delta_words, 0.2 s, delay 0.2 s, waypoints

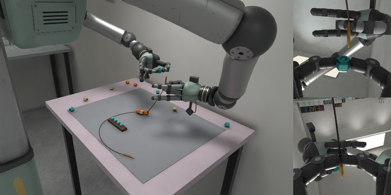R 77 319 784, -87 1 50, -50 -1 -87, 0, tips 0 -12 129, 23 86 142, 0 5 131, -23 78 145. L 58 271 813, 37 14 -92, 93 -3 37, 17, tips 0 20 129, 23 -79 145, 0 -15 130, -23 -80 144. Base. Camera 487, 1 43 90, 100 -2 0

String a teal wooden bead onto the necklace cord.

R up 1 near 1 tipnear 1t500506496i500504497m500492495r500500500 L right 26 up 12 near 40 tipnear 7 ccw 1 tipright 1 close 15t500495498i500502500m500507497r500502501 B500500500
